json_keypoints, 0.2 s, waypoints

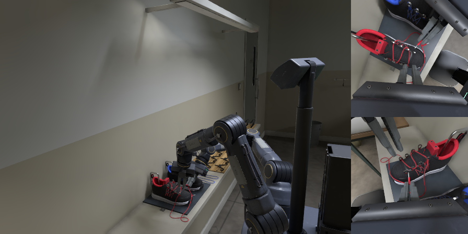R 491 -74 75, 24 67 -70, 96 -28 5, 4. L 486 19 121, 21 -15 -97, -93 -35 -15, 12. Base. Camera -27 975 719, 47 -85 -23, -88 -48 -4
{"right": {"points": [461.8, -155.2, 158.9, 479.2, -70.8, 74.5, 501.9, -77.6, 75.8]}, "left": {"points": [461.1, 37.4, 237.0, 471.4, 13.8, 118.8, 501.1, 25.0, 123.5]}, "base": [0.0, 0.0, 0.000]}

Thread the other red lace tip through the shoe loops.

{"right": {"points": [464.0, -154.1, 155.5, 483.6, -71.8, 69.8, 503.1, -75.4, 73.1]}, "left": {"points": [454.6, 23.4, 231.7, 470.2, 7.3, 112.7, 500.5, 14.6, 120.0]}, "base": [0.1, 0.2, 0.000]}
